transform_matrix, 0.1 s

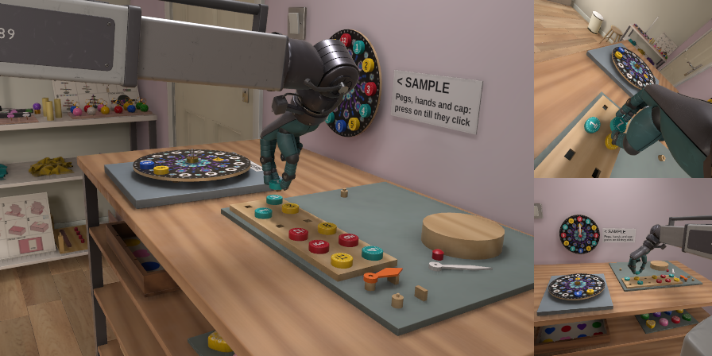R 690 18 81, -1 0 -100, 1 100 0, 23, tips 15 28 122, 24 66 123, 7 66 123, -8 28 65, -17 31 56. Base. Camera 137 -738 350, 55 79 -27, 82 -57 2
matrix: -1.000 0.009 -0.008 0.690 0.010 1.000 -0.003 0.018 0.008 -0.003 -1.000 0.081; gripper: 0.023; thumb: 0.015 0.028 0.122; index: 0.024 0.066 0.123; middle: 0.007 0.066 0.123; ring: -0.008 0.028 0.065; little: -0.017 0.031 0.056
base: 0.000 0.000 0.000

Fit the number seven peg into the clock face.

matrix: -0.970 0.243 -0.006 0.675 0.243 0.970 0.007 0.079 0.007 0.005 -1.000 0.090; gripper: 0.008; thumb: 0.017 0.047 0.115; index: 0.022 0.054 0.121; middle: 0.006 0.056 0.119; ring: -0.008 0.028 0.064; little: -0.016 0.031 0.057
